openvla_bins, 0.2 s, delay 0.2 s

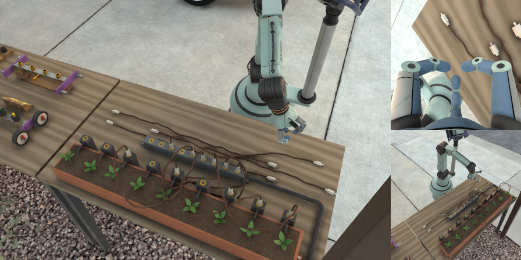R 353 17 1187, 43 59 68, -90 24 36, 23, tips 0 -19 132, 17 9 132, -17 10 133. Base. Camera 1908, -3 -64 -77

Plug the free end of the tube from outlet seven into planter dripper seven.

151 145 133 126 153 141 41 128 128 128 128 128 128 128 128 128 128 128 128
